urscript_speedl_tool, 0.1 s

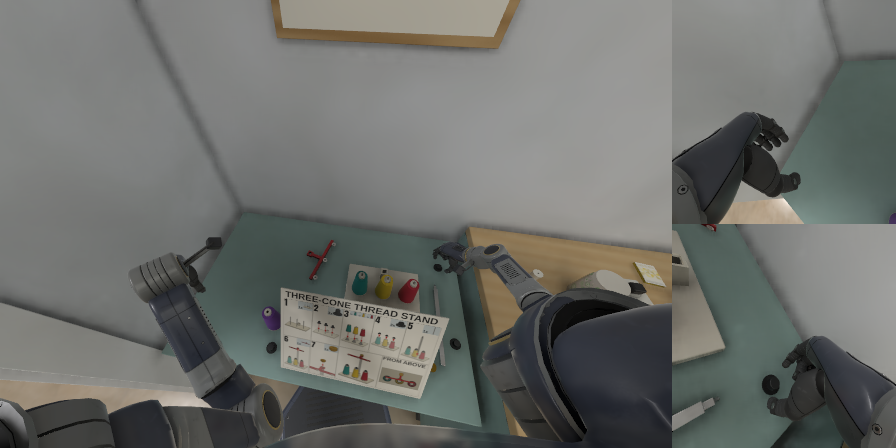R 412 784 427, 0 100 0, -42 0 91, 33, tips 15 14 125, 15 80 125, 6 44 74, -10 40 67, -21 39 60. L -380 566 255, 0 100 0, 76 0 -65, 50, tips 15 -15 124, 21 -79 126, 4 -79 125, -12 -80 122, -27 -82 109. Base. Camera 823, 0 78 62, 100 0 0

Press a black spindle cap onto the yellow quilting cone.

speedl(in_tool([0.000, 0.000, 0.046, 0.00, 0.00, 0.00]), a=5) # right
rq_move(185) # right
set_thumb([0.000, 0.000, 0.000]) # right
set_index([0.000, -0.014, 0.000]) # right
set_middle([0.000, 0.000, 0.000]) # right
set_ring([0.000, 0.000, 0.000]) # right
set_little([0.000, 0.000, 0.000]) # right
speedl(in_tool([0.000, 0.000, 0.000, 0.00, 0.00, 0.00]), a=5) # left
rq_move(122) # left
set_thumb([0.000, 0.000, 0.000]) # left
set_index([0.000, 0.000, 0.000]) # left
set_middle([0.000, 0.000, 0.000]) # left
set_ring([0.000, 0.000, 0.000]) # left
set_little([0.000, 0.000, 0.000]) # left
set_base([0.000, 0.000, 0.00])
